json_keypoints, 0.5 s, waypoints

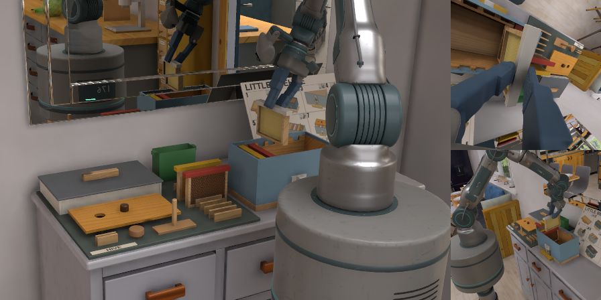R 532 -132 266, -4 46 -89, -6 89 46, 19. Base. Camera -911 869 748, 81 -48 -33, -50 -86 3
{"arm": {"points": [536.3, -186.9, 373.0, 532.7, -149.0, 257.6, 530.4, -114.6, 275.4]}, "base": [0.0, 0.0, 0.000]}

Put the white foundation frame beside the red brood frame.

{"arm": {"points": [527.5, -195.5, 285.2, 526.9, -153.4, 171.8, 526.9, -126.7, 185.7]}, "base": [0.1, 0.2, 0.000]}
